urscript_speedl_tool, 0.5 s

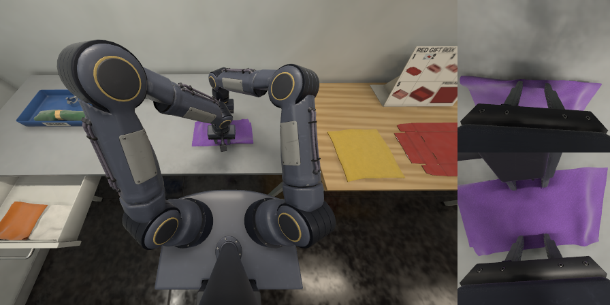R -33 616 483, 0 99 -15, -100 0 -3, 42. L -30 617 372, 0 99 15, -100 0 -3, 46. Base. Head 0 63. Camera 1487, 0 89 45, 100 0 0

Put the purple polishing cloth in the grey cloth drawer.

speedl(in_tool([-0.001, 0.000, 0.012, 0.00, -0.02, 0.00]), a=5) # right
rq_move(165) # right
speedl(in_tool([0.002, 0.001, 0.012, 0.00, 0.02, 0.00]), a=5) # left
rq_move(156) # left
set_base([0.000, 0.000, 0.000])
set_head([0.00, 0.00])
